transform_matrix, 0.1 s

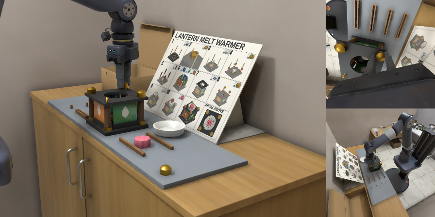R 540 24 127, 0 0 -100, 87 49 0, 26. Base. Camera -37 -1075 414, 53 80 -29, 84 -55 1
matrix: -0.489 0.872 0.003 0.540 0.872 0.489 -0.001 0.024 -0.002 0.003 -1.000 0.127; gripper: 0.026
base: 0.000 0.000 0.000

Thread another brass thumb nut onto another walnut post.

matrix: -0.005 1.000 0.002 0.540 1.000 0.005 -0.003 0.025 -0.003 0.002 -1.000 0.127; gripper: 0.014
